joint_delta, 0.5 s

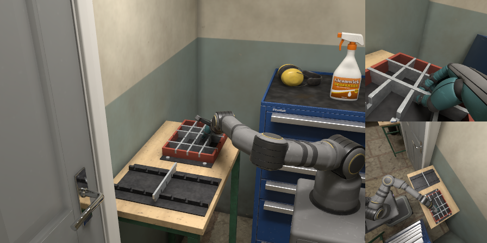R joints -46 74 -85 109 78 27 40, 544 -219 27, 54 -12 -84, -4 -99 11, 0, tips 13 33 104, 19 45 105, 5 45 105. Torso joints 461. Base. Camera 173 1078 731, 30 -85 -43, -95 -32 -2

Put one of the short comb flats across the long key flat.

R492485473499477521501507t500496500i500504499m500503500 B500500500
